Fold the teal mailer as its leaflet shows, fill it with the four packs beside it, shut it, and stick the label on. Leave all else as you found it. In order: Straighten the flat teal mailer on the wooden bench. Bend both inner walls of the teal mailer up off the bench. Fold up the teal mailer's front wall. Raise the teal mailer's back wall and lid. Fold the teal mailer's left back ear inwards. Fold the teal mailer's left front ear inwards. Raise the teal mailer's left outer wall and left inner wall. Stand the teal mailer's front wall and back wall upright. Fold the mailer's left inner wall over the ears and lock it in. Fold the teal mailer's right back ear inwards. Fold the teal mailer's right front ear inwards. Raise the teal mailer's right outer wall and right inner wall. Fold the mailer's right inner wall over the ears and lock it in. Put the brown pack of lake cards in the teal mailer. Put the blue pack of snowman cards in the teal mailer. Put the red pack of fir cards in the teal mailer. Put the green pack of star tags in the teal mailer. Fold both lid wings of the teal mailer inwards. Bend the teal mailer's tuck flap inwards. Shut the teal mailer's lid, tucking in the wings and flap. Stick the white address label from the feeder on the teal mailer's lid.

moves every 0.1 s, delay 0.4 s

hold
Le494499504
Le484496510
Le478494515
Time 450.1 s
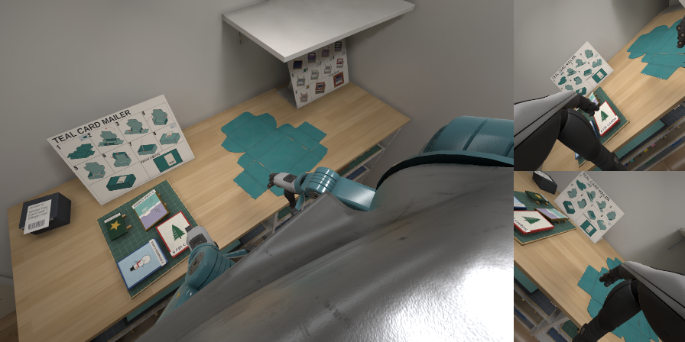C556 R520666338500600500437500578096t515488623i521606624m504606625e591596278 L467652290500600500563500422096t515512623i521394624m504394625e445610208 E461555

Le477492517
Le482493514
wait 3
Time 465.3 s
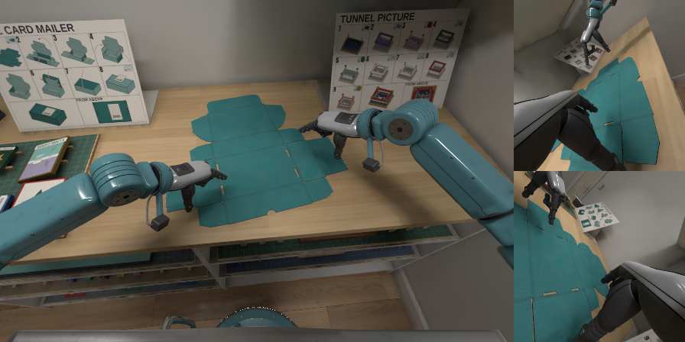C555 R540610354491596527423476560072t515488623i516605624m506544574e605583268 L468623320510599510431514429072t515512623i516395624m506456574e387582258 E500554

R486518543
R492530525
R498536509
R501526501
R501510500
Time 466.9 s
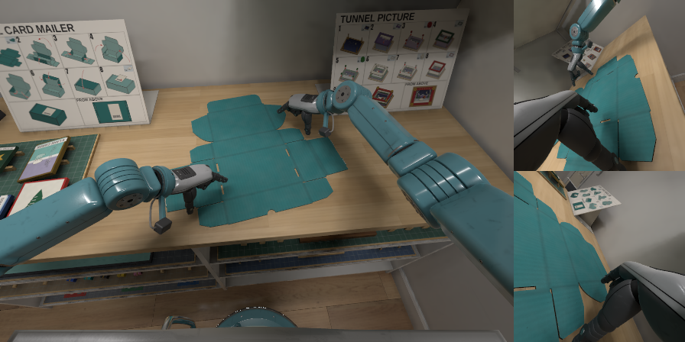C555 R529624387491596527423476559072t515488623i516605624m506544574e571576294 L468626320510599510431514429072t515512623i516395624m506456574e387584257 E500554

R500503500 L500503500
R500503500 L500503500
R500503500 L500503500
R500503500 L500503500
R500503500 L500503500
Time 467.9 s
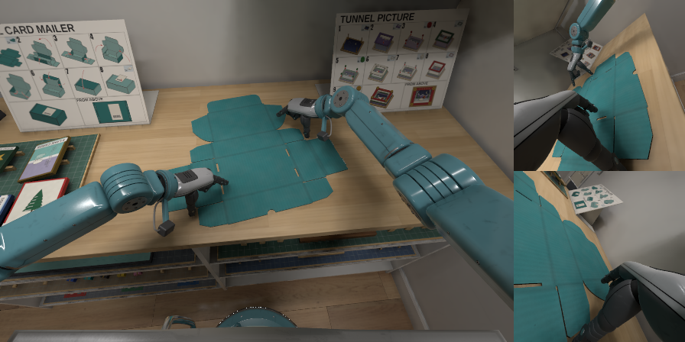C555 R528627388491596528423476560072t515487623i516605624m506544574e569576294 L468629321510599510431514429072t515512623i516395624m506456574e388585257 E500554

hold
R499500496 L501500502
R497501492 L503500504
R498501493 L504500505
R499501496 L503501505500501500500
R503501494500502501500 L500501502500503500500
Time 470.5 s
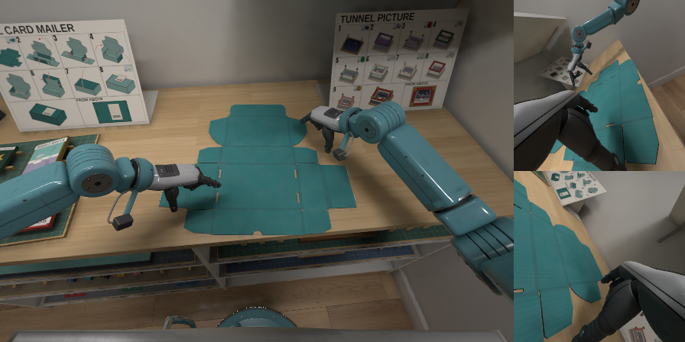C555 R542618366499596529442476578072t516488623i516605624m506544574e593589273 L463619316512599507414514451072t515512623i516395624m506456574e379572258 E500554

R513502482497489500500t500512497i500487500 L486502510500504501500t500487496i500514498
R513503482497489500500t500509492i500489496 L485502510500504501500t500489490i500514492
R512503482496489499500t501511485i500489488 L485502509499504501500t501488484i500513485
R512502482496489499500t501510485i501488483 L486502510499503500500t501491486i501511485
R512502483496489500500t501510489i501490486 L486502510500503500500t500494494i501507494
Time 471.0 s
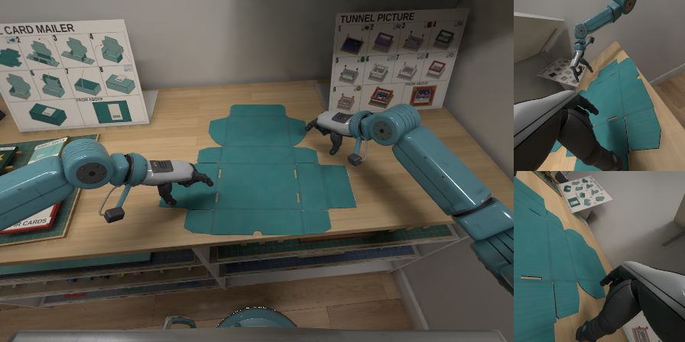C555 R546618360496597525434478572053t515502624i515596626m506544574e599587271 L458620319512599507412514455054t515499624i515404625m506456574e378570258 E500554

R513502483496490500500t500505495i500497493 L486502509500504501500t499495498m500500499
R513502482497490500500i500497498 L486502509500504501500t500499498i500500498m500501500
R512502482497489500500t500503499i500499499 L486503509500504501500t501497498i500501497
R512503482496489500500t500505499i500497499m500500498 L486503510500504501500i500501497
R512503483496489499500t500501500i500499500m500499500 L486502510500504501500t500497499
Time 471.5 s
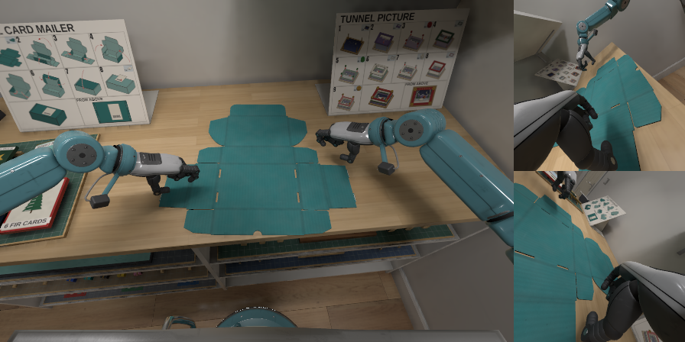C555 R552620351493598519422483560030t516516608i516578609m506544574e607583267 L451621324512599505409513460030t516484608i516423609m506456574e378569259 E500554

R512503483497490499500t500501500i500497500m500500499 L486502510500504500500t500492498i501506498m500500498
R512502482497490500500t500498500i500499500m500500501 L485502509500504500500t500499500i500502500m500499500
R511503483496489500500t500498500 L486503509499503501500t500497499i500505499m500500498
R509507487496489499500i500501500 L487505509500503501500t500504501i500498501m500500501
R506511492496490499500 L490506507500504501500
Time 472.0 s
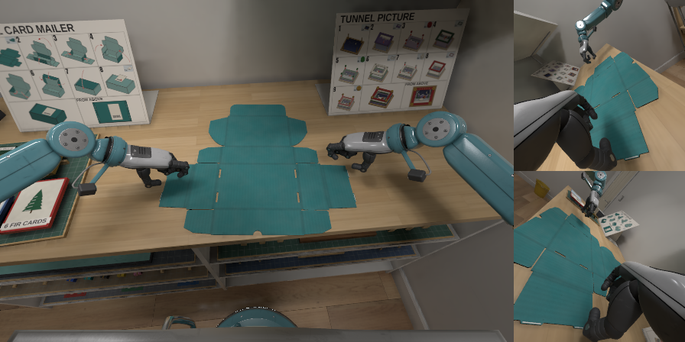C555 R559621341490599511410487542023t516521606i516575607m506543574e613580263 L443622329511599504406512468025t516480606i516424607m506457574e379569261 E500554

R503508496498494500500 L494505504
hold
L500500500
hold
R499502500 L501502500
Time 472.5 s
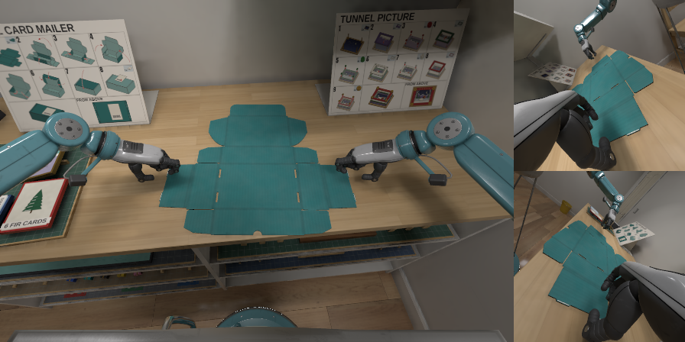C555 R563625334490599503404489526024t516519606i516574607m506544574e614578262 L436625333510599503404511475023t516480606i517426607m506457574e381570263 E500554

R495512500 L504512500
R491522500 L507521500
R493523500 L506522501
R497518500 L503518501
R495510500 L505511500
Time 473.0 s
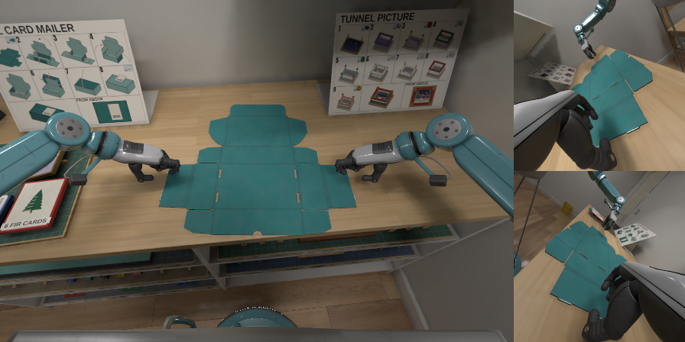C555 R563625334490599503404489525025t516519606i516574607m506544574e614579262 L436625333510599503404511475024t516480607i517426607m506457574e381570264 E500554

R493504500 L507504499
R492500500t501500500 L508500499
R493498500 L507498500
R495494500 L505494500e499495503
R495490500 L505491500
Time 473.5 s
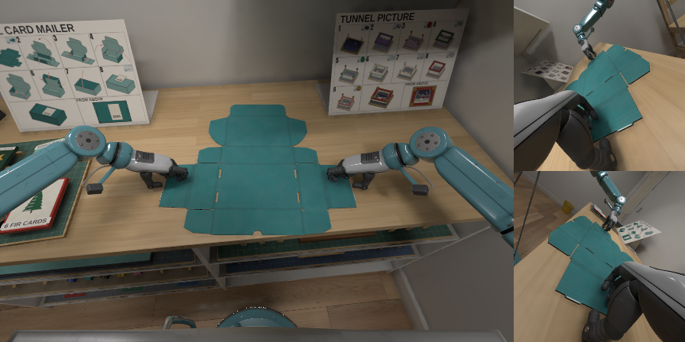C555 R560634334490599503404489526025t516519606i516574607m506544574e610583262 L439634334510599503404510474024t516481606i517426607m506457574e385575265 E500554

R495489500t502502499 L505489500
R494489499t502503499 L506489500t501497498
R494490499 L506489500
R493490500t502504498 L507489499t502496497
R492490500t502505498 L508490499t502496497
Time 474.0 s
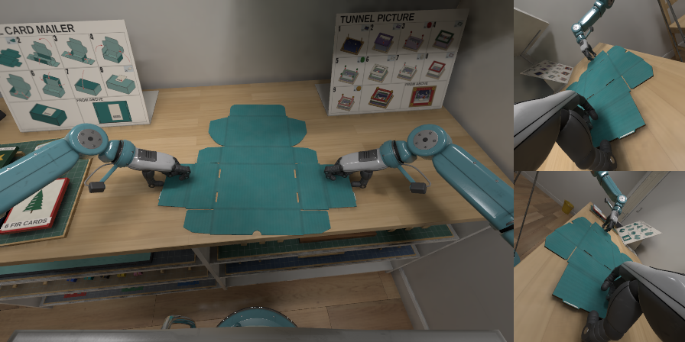C555 R558632334490599503404490526027t516517607i516574607m506544574e610582263 L441632334509600503404510475027t515483608i517426607m506457574e384573266 E500554

R491490500 L509491499t503496497
R490491499t501506498 L510492499t503496498
R489492499t501506498 L512492499t503496498
R487492499t501506498 L514492499
R484493500 L517493499t503497499
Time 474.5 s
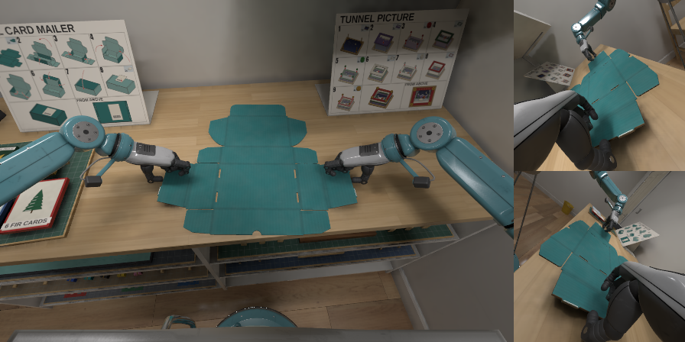C555 R557627334490599503404490525027t517517607i516574607m506544574e611581264 L442627334509600503404510475026t516482606i517426607m506457574e383572266 E500554

R482494500 L518494499
R484497500t501504499 L516497499
R497502500 L502502499t502500500
R512504500t501502500 L488504499
R517496500t501501500 L483496499t501502501
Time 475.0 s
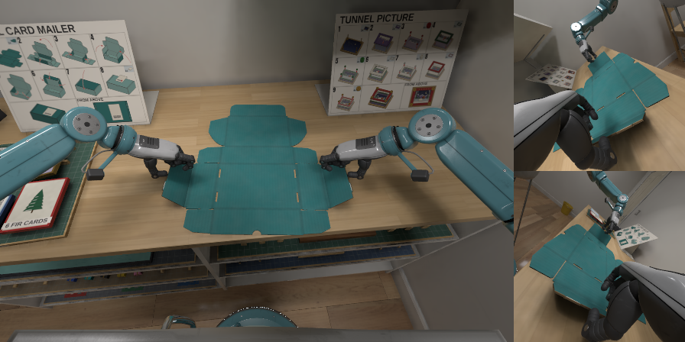C555 R552621334490599503404490525024t517520605i516574607m506544574e611580266 L447621335510599504404510475023t518479605i517426607m506457574e384570268 E500554

R516485499t499498501 L485485499t498502501
R509487499t498497502 L491487499t497502501
Rt498497502 L496495500
R500500501t499498501 Lt499501501
hold
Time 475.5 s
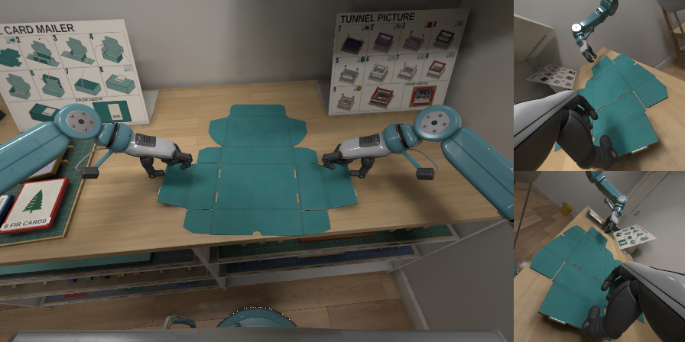C555 R555618334490599503404489526021t518523605i516574607m506544574e612579265 L445618334510599503404510475023t519479605i517426607m506457574e383569267 E500554

hold
hold
Lt500500501i499499502m500500501
Lt501504508i499492510m500499511
Lt503514516i501481517m499489532
Lt498525516i502476515m498460547
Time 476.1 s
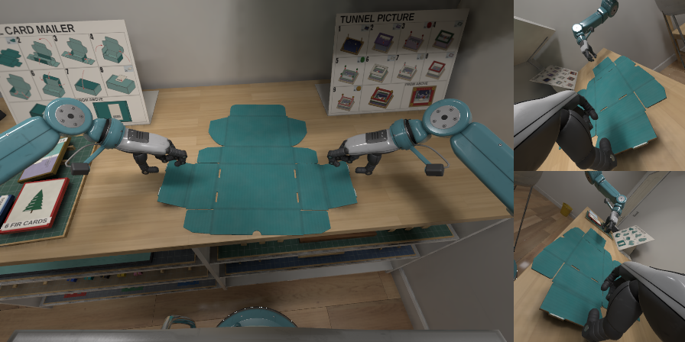C555 R556616334490599503404489526024t517520607i516574607m506544574e613578265 L443616334510599503404511474025t517481606i517426607m506457574e381568266 E500554

Lt498526509i504481507m498441539
Lt499517501m499447519
Lt499507499i503495499m500474503
Lt499504499m500489499
hold
R496499497500502500500 L506500503500501500500t500492501i501503501m500504500
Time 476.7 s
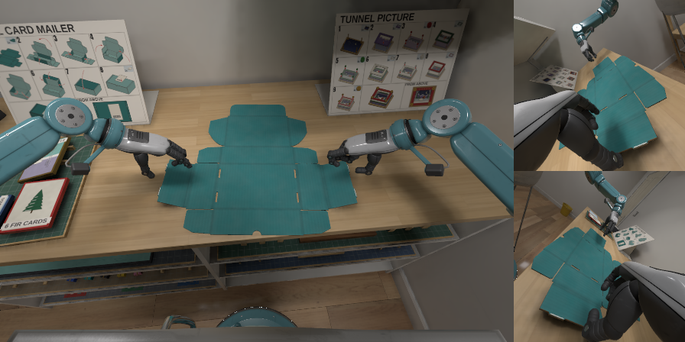C555 R556616334490599503404489526024t517520607i516574607m506544574e613578265 L443616334510599503404510474077t516504625i518399626m504424622e381568266 E500554

R482496488500508500500 L521499513500502501500t500489501i501509500m500509500
R468495478500513500500 L536499522499503503500t500495501i500504501m500503500
R459498472500517500500 L542498526499504503500t500501500i500500499m500501500
R455502469499518500500 L543498526500504503500t500498500i500501499m500504500
R453504469499519500500 L542498526500504503500t500493501i500503500m500503500e538496534
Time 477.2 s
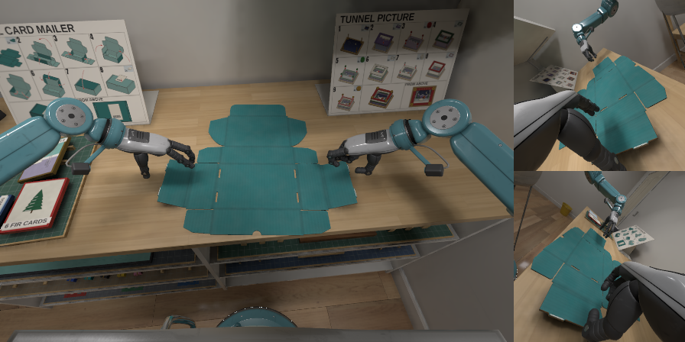C555 R556616333490599503404489527024t517520607i516574607m506544574e613578264 L444616334510599503404511475096t515511623i521397625m504395625e382568267 E500554

R453504469500519500500 L542498526500504503500t500499500i500499500m500501500
R453504469500519501500 L542498526500503503500t499500500i500501500m500501500
R453504470500519501500 L542503524500503503500t500491501i500508501m500504500
R454505471500520500500 L538513520500503502500t500499500i500503500m500503500
R453507474501520500500 L532524516t500496500i500502500
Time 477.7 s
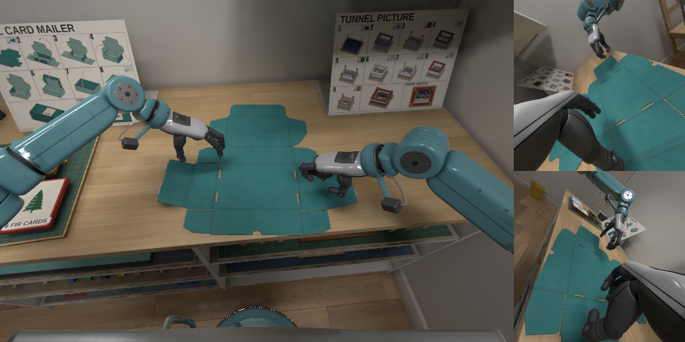C555 R535616319492600505416490553024t517520607i516574607m506544574e612584258 L464615347505600501402505482083t515502625i521404625m504403625e400570285 E500554

R452512479501520500500 L525532511t500505499i500497499
R452517485500520500500 L518533507t500503499m500499500
R452522492500519499500 L510527503501500501500i500499500m500499500
R457522496501516499500 L503517502m500499500
R475513498501510500500 L499510501m500499500
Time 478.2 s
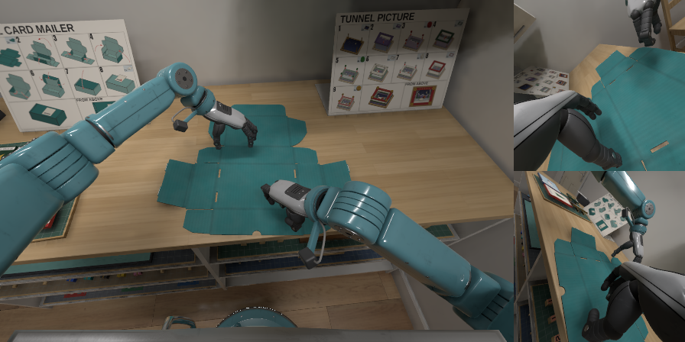C555 R510619303493599508440490579024t517520607i517574607m506544574e589602254 L485620358501600499401501487077t515498625i521407626m504406625e425567297 E500554

hold
Lt499498501m499498501
R501501502 Lt499497501
R500503502e503499503 Lm499496502
R500509503 Lt498496500m498496501
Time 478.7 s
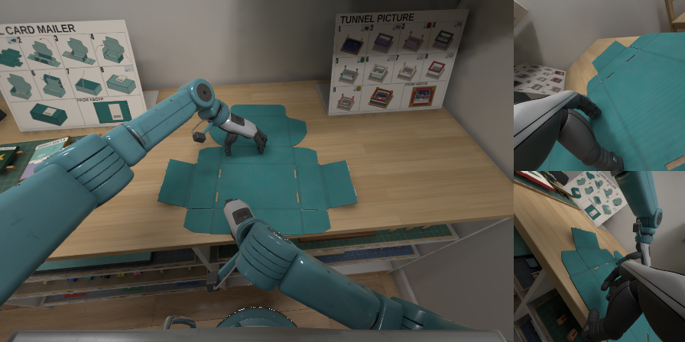C555 R489628298496599509465490593024t517520607i517574607m506544574e562610247 L490630361501600501401501487081t516502624i521406626m505407625e437569298 E500554

R500515504 Lt498496500
R499516505 Lt498495500m498495501
R499512506
R500506508 Lt498495501
R501501509 Lm498495502
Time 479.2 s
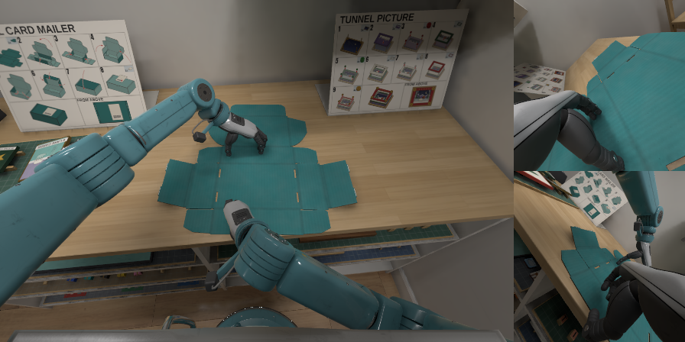C555 R488629299496599510466489594024t517520607i517574607m506544574e563610248 L490630361501600501401501487081t516503624i521406626m505408625e436569298 E500554

R500497508 Lt497494501m498494502
R500493506
R500489504 Lm497494501
R500487503 Lt497494500m497494501
R500485503
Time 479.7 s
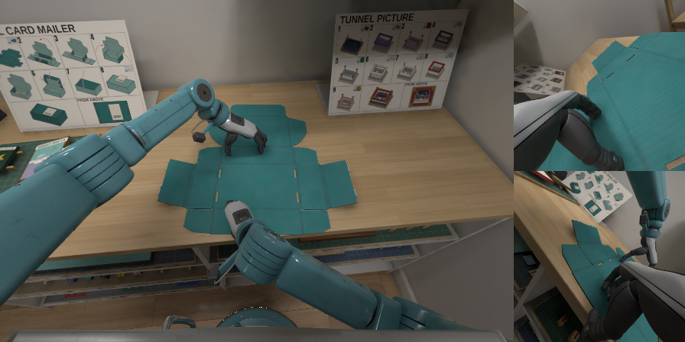C555 R488634302496599510466490594024t517520606i517574607m506544574e563610248 L490630361501600501401501487081t516502624i521406626m505407625e436569298 E500554

R500482504
R500476506 Lm498494501
R500470509e490495518
R500468512
R501469514
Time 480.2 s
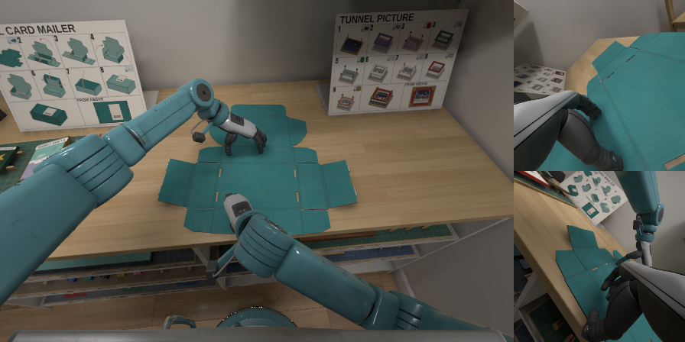C555 R488629303496599510466489594025t517519607i517574607m506544574e562610250 L490630361501600501401501487080t515501624i521406626m504406625e436569298 E500554

R501470515
R500471517
R500472520e491485527 Lt498495501m498494500
R500473523e499480535
R501475524e504476539
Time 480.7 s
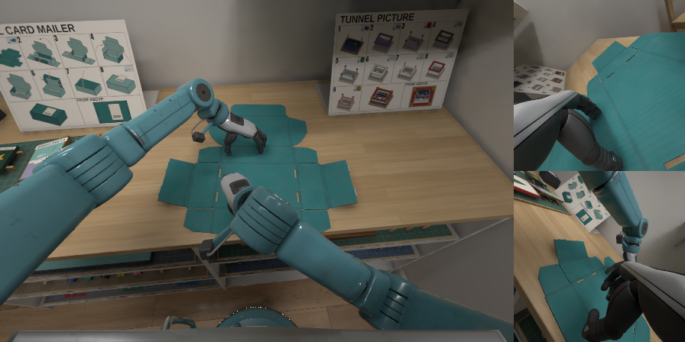C555 R488614307496599510466489594024t517519607i517574607m506544574e556607258 L490629361501600501401502487080t515501624i521406626m504406625e436569298 E500554

R501477525e507474538
R500478526e509471536 L498510499m499496501
R500484520e512473529
R500503497e518485516 Lt499496501
R501522476e522498503
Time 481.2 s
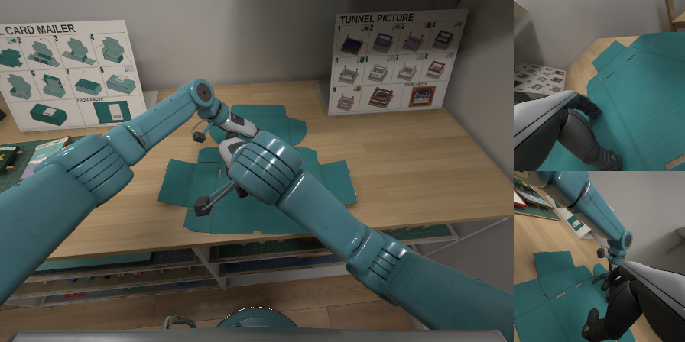C555 R488599316496599510466489594024t517519607i517574607m506544574e553598274 L490630361501600501401501487080t515500625i521406626m503405625e436569298 E500554

R501532468e518510491 Lt499498500i500499500m500497501
R500535470e512517482 Lt500497500i500501500m501500500
R499538474e510519479 Lt501493500i500504500m501502500
R500537477500499500500e512517479 Lt501490501i500506501m500503500
R500531478502495501500e516514480 L498510499499500500500t500491500
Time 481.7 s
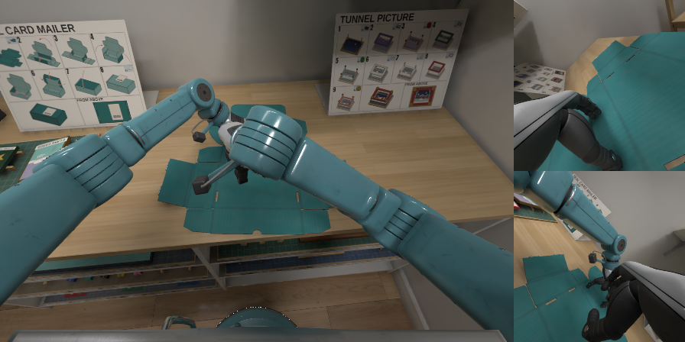C555 R488594321496599510466490594024t517519607i517574607m506544574e560588286 L490629361501600501401501487080t514500625i521406626m503405625e436569298 E500554

R499524480504490502500e519513479 Lt500493500i500503500
R499519484505486503500 Lt500494501i500502500
R497518489506483504500 Lt500496501i500501500
R496519492507482505500 Lt500497501i500499500m500501501
R496520495506484504500 L497505497499500500500t500498500
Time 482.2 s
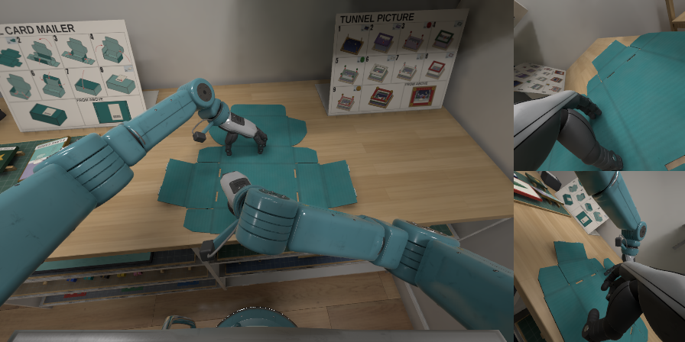C555 R488614305495599511464488592024t517519607i517574607m506544574e567597276 L490630361501600501401501487079t515501624i521408626m504405625e436569298 E500554

R497520503504489503500 L497489492497500499500
R498516511502494502500 L498475484493501499500m501501500
R499509517 L499475474488501497500t500502500i500498500m501499500
R501503519 L500487465483502496500e486501497
R501501512 L500495462480502496500m500499500e489505496
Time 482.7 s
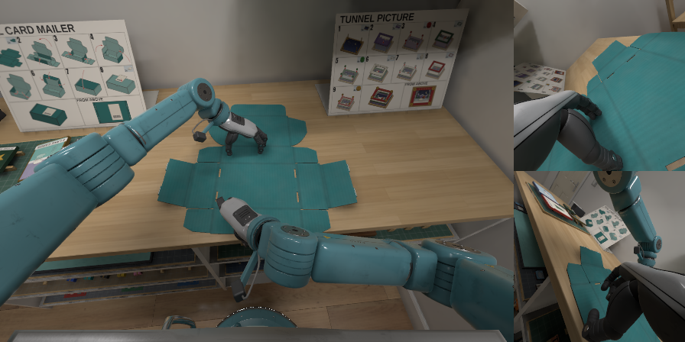C555 R486623299485597519442476578024t517519607i517574607m506544574e580598269 L490629361501600501401501487078t515500625i521408626m504406625e436569298 E500554

R500500504 L500501463482502496500e491509494
L500517465488502497500
L501528472
L500528484498500500500
L500519495
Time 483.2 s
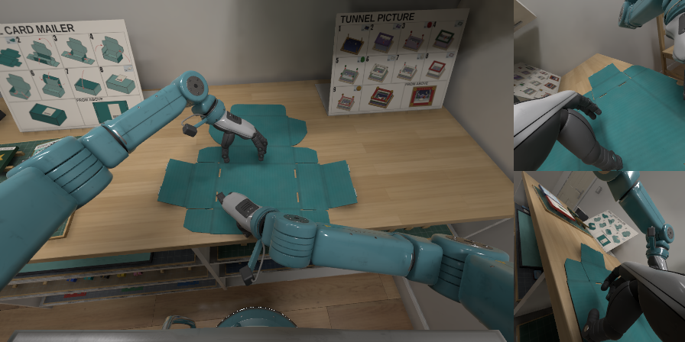C555 R485628305482596520437473573024t517519607i517574607m506544574e583596270 L490621345505597477401503489080t515501625i521406626m504406626e427570296 E500554

L500513498
hold
L498513498t500497500
Lm499497501
Lt499496500m498497501
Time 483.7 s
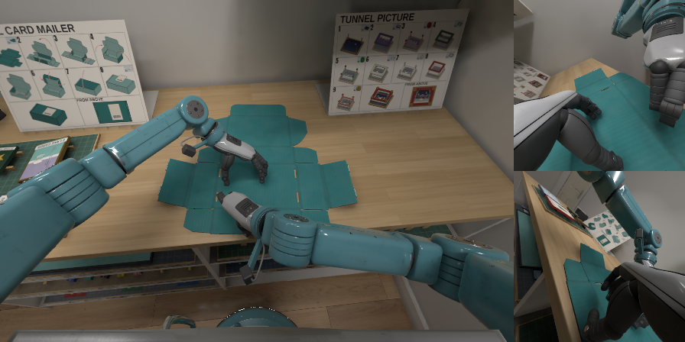C555 R485628306482596521437472573024t517519607i517574607m506544574e582596271 L491629334508594467401505490081t515502624i521406626m505407625e425577292 E500554

R500500500499502500500 L498508499500500500500
R502501498497508498500e491504499 L498494505502500500500t499495501
R503501495494514496500 L498483514506499501500m497497502
R503501494493517496500 L499482528511498502500t499499501m499499501
R503501493493517496500 L499491536515498504500t500501500m500501500
R503502493493516496500 L500496540517498504500t500502500m501502499
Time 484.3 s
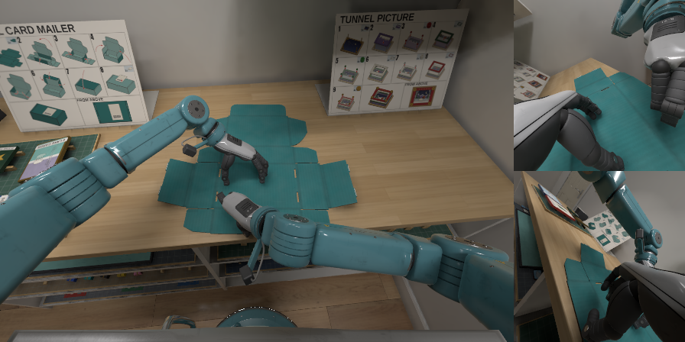C555 R485628306482596520437473573024t517519607i517574607m506544574e582597270 L491629334507594467401504490081t516503624i521406626m505407625e425577292 E500554

R503505494494514496500 L500500540516498503500
R502510494497508497500 L499510534512498502500
R501513495 L500519525508499502500
R500512498 L500521514
R500509500 L500516505
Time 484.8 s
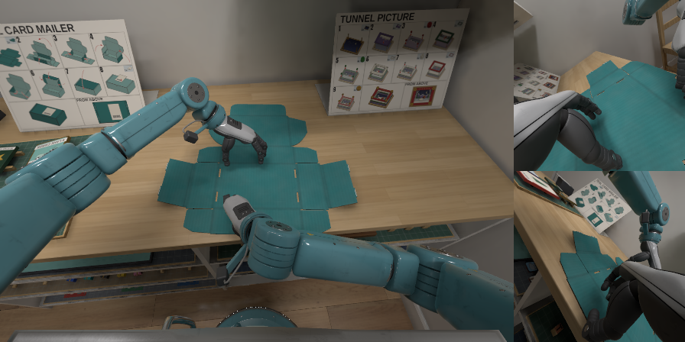C555 R487629302492599513457485589024t517519607i517574607m506544574e572601267 L490624347504599485401502489079t515499625i521406626m503405626e427571296 E500554

R499505500e502499501 L499510501
R500503501e501499503
R500502504
R500502505 Lt498497500m500498501
R500501507t500499500 Li500500499
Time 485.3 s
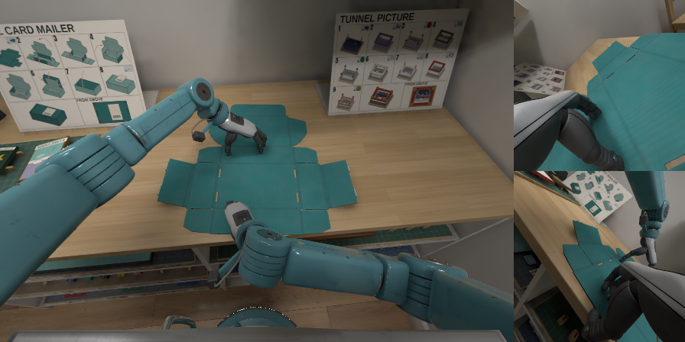C555 R488634300496599510466490593024t517519607i517574607m506544574e570603264 L490630361501600500401501487081t516502624i521406626m504407625e437569298 E500554

R501502507 Lt497496500m499497501
R500502507
R500502506t501500501
Lt497495500
Lt496495500
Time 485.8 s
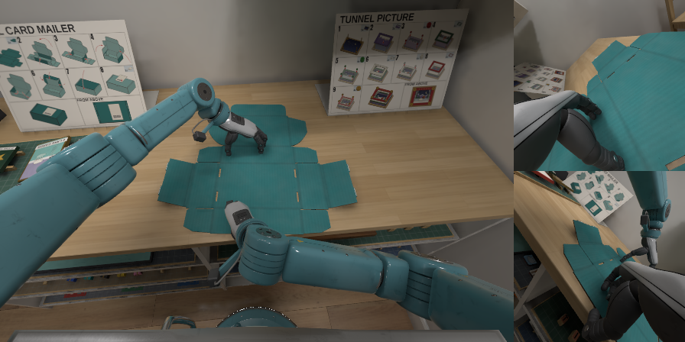C555 R488634301496599509466490593024t516520606i517574607m506544574e570603266 L490630362501600501401501487081t517503624i521406626m505407625e437569298 E500554

Lm499497502
Lt496494501m498497502
Rt500501500
R501502504 Lt496494501m498496502
Lm498496501
R500502505
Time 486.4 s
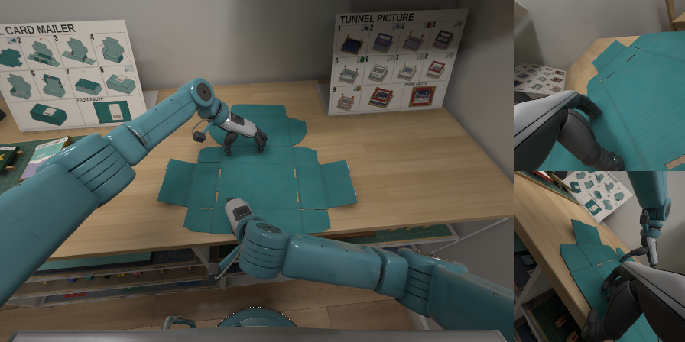C555 R488634303497600509466490593025t517519606i517574607m506544574e570602267 L490630362501600501401501487081t516502624i521406625m505406625e437569298 E500554

R500502505t499501500
Lm499496500
R501501505
R501500504 Lt498496500
R501498503 Lt499496500
R501496502
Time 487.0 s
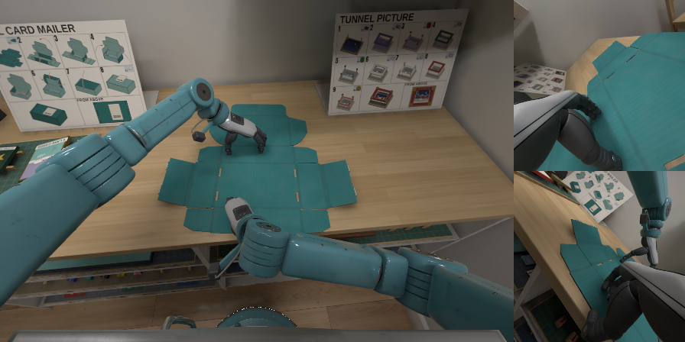C555 R488634303496600509466490593025t517519606i517574607m506544574e570602267 L490629362501600501401502487080t514500624i521406625m504406626e437569298 E500554

R500494502t499502499
R500492502t498502499 Lm500497501
R500490502
R500489502 Lt499497501
R500490502 Lt500497501
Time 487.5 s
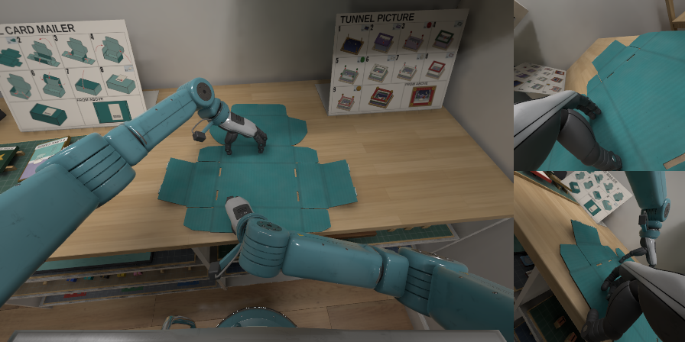C555 R488633303497599510466490593025t518519607i517574607m506544574e570602267 L490629362501600501401501487080t514500624i521406625m504405625e437569298 E500554

R500494502t499502499 Lm500498501
Rt499501499
Rt500499500
Lt500497500
R500502500
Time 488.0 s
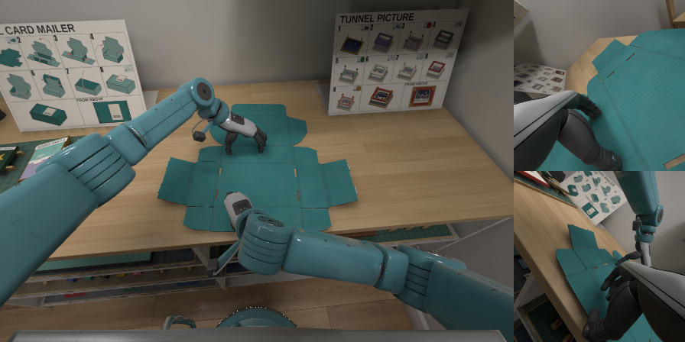C555 R488628304496599510466489593024t516519606i517574607m506544574e569602268 L490629362501600501401501487080t514500625i521406625m504405625e437569298 E500554

R499508495 L498511497
R499513492500501500500 L498511496
R500513494 L498512495
R500511498e503500498 L498512495t501498501
R500509501 L497513494
R500507502 L497513494
R500504504
